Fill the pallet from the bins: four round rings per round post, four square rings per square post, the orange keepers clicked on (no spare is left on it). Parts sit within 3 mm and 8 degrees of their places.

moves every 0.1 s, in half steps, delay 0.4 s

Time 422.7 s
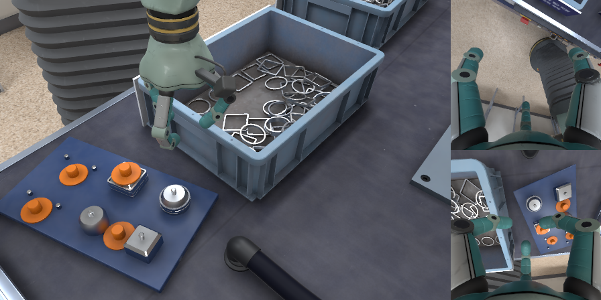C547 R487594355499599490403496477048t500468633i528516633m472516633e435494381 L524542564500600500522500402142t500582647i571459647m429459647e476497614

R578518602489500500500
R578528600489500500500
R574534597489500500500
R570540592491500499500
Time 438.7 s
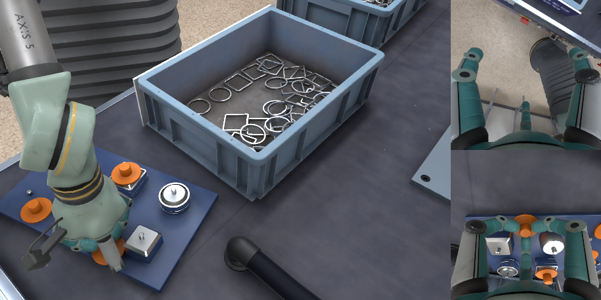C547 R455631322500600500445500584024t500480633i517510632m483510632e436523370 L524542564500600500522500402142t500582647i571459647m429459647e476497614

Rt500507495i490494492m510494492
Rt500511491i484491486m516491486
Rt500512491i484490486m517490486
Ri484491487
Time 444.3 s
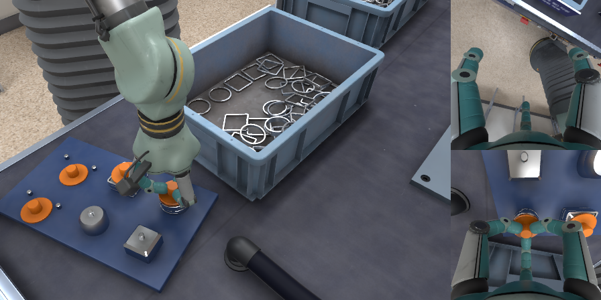C547 R478624344500600500445499584015t500485632i513508632m487508632e447510375 L524542563500600500522500402142t500582647i571459647m429459647e476497614

R498496501t500499500i499500500m501500500
Rt500498500i501501500m499501500
Rt500497500i502501500m498501500
Rt500497499i503501499m497501499
hold
Rt500498500
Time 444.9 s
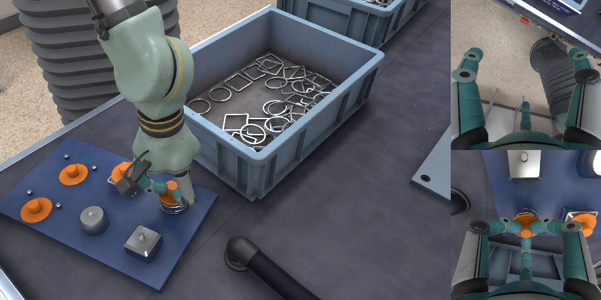C547 R478624344500600500445500584016t500484632i513509633m486509633e447510375 L524542564500600500522500402142t500582647i571459647m429459647e476497614

R497498503i501501500
Rt500499501m499500501
R497498503i501500501
R497498503
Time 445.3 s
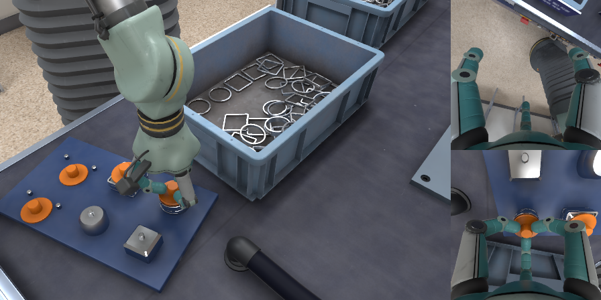C547 R479624344500600500445500584023t500481631i516510632m483510632e447510375 L524542563500600500522500402142t500582647i571459647m429459647e476497614

R497498503
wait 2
R496474501
R499446503t500496500i504502500m497502500
R508412510500498500500t500488501i510506500m490506500
R517396524
R531392540503496503500
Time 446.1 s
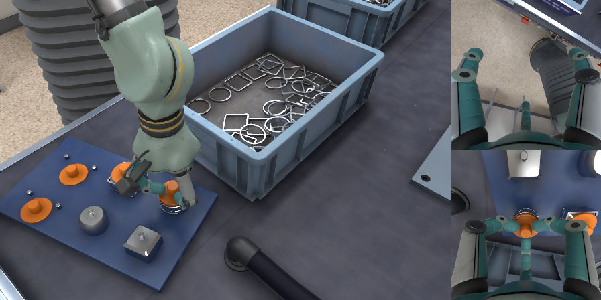C547 R478624345500600500445500584025t500480632i518510633m482510633e447509375 L524542564500600500522500402142t500582647i571459647m429459647e476497614

R545402554t500498500
R563428569506496504500
R573456580506494504500
R580484588506494504500
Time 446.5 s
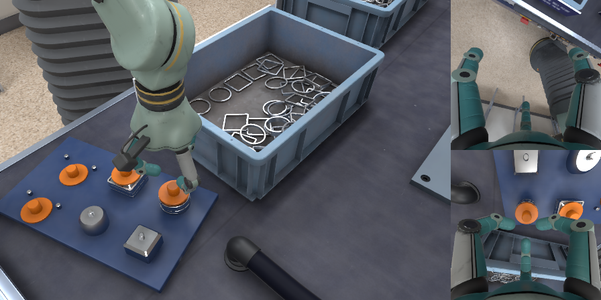C547 R481609347500600500444500583045t500469633i526515633m474515633e445496381 L524542564500600500522500402142t500582647i571459647m429459647e476497614

R580502588506496504500
R577528587506496504500e568524506
R571550581505496502500
R559574570505494502500
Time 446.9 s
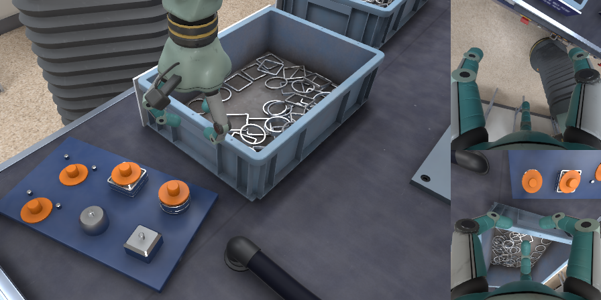C547 R493597360497600503442496581048t500468633i528516633m472516633e453489386 L524542564500600500522500402142t500582647i571459647m429459647e476497614

R547588556
R528584539503498501500
R515566524
R504536511
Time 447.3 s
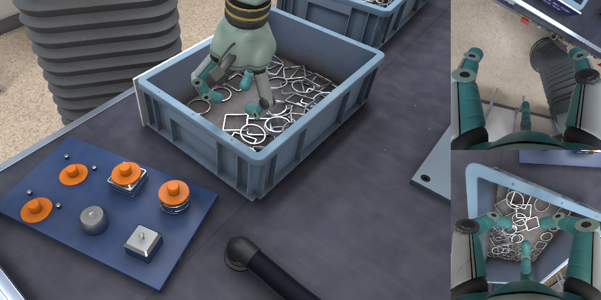C547 R509605377493600506439491579048t500468633i528516633m472516633e466495387 L524542564500600500522500402142t500582647i571459647m429459647e476497614

hold
hold
hold
hold
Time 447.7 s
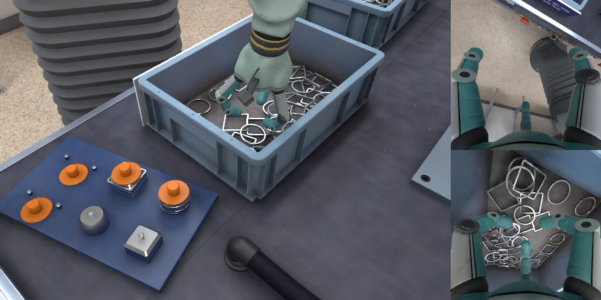C547 R513619382492599507439489578048t500468633i528516633m472516633e474505386 L524542563500600500522500402142t500582647i571459647m429459647e476497614

hold
hold
hold
hold
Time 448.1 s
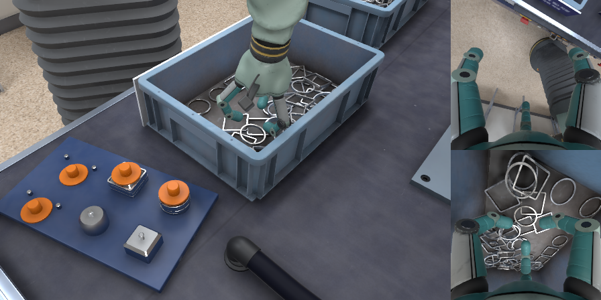C547 R513619383492599507439490578048t500468633i528516633m472516633e474505386 L524542564500600500522500402142t500582647i571459647m429459647e476497614

hold
hold
R498496501
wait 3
R494514502
R495534504
R493544505
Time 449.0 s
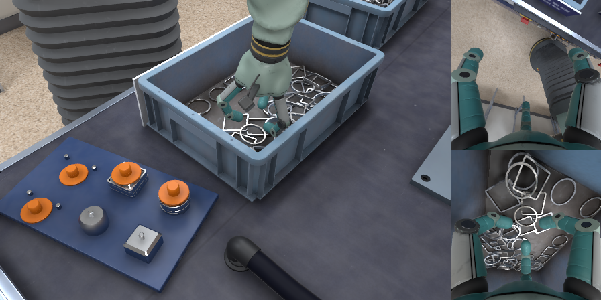C547 R513619382492599507439490578048t500468633i528516633m472516633e474505386 L524542564500600500522500402142t500582647i571459647m429459647e476497614

R495538504
R495530504
R495522504
R497514503
R497508503
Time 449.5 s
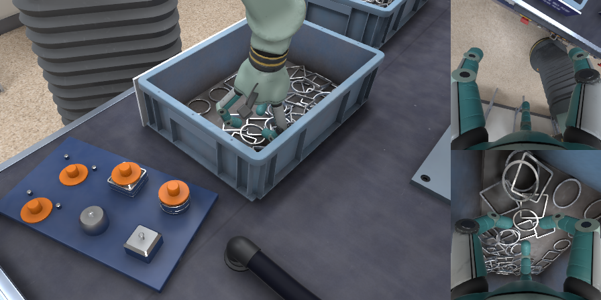C547 R513626383492599507439490578048t500468633i528516633m472516633e476511385 L524542564500600500522500402142t500582647i571459647m429459647e476497614

hold
R496500501t500504500i497498500m503498500
R496500501500498500500i496498500m504498500
Ri499500500m501500500
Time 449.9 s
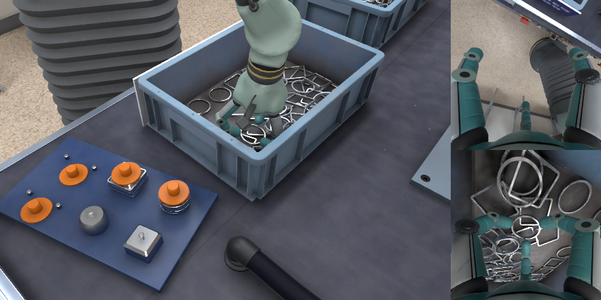C547 R513630383492599507439490578048t500468633i528516633m472516633e477513384 L524542564500600500522500402142t500582647i571459647m429459647e476497614

Rt500501499i495497498m505497498
Ri495497497m505497497
R496498501
R496496501t500502499
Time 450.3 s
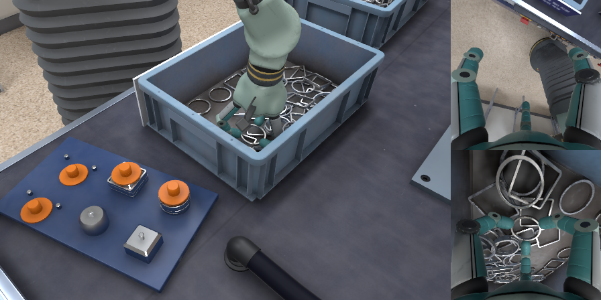C547 R513631383492599507438490578045t500470633i527516633m473515633e477514384 L524542564500600500522500402142t500582647i571459647m429459647e476497614

R496494501m504498499
R496492501
R498492501
R498490501t500503498m505497498
